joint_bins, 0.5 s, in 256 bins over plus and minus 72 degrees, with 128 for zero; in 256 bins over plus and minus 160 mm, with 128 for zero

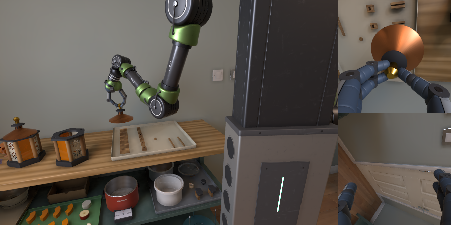R joints 6 -15 138 0 -105 0, 476 -258 247, 84 -8 -54, 53 -5 84, 126, tips 0 -75 146, 12 74 147, -12 74 147. L joints 47 15 112 -19 -97 -136, 411 584 241, 18 -10 -98, -8 99 -11, 12, tips 0 12 143, 12 -17 146, -12 -17 146. Torso joints 751. Base. Camera -594 288 487, 96 1 -29, 0 -100 -3

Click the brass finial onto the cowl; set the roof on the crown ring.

128 128 128 128 128 128 255 128 128 128 128 128 128 128 128 128 157 142 109 144 137 106 0 128 128 128 128 128 128 128 128 128 128 128 128 128
